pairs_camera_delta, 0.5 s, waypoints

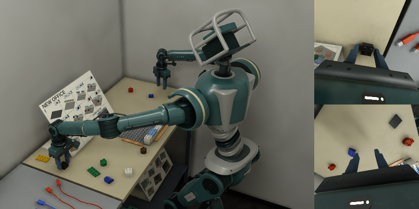R 28 -116 2090, 0 85 53, 65 41 -64, 46. L -443 280 1599, -2 85 52, -47 46 -76, 46. Base. Camera 1103, 1 -85 -52

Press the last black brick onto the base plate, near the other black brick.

R: position x=+0 y=+0 z=+0 | L: position x=+0 y=+1 z=+2 rotation rx=-0.4 ry=+0.1 rz=-0.1 grip=-40 | base forward=+0 left=+0 turn_left=+0.0
